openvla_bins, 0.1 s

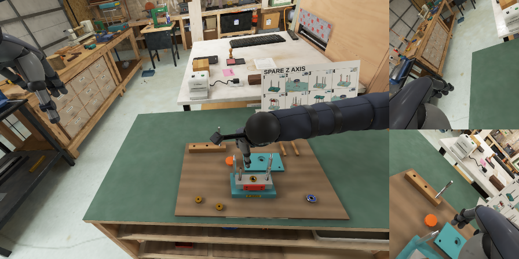R 164 81 602, 18 76 63, -4 -63 77, 74, tips 15 4 125, 23 92 126, 6 94 125, -10 40 66, -22 39 60. L -265 -54 348, 13 75 64, 44 54 -72, 96, tips 15 12 123, 21 -106 124, 4 -106 125, -13 -107 122, -28 -104 102. Base. Camera 646, -13 -75 -64

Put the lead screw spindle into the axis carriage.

121 113 140 127 118 122 149 128 132 128 128 124 128 128 125 128 128 128 128 128 128 128 128 128 128 128 128 128 255 128 128 128 128 128 128 128 128 128 128 128 128 128 128 128 128 128 128
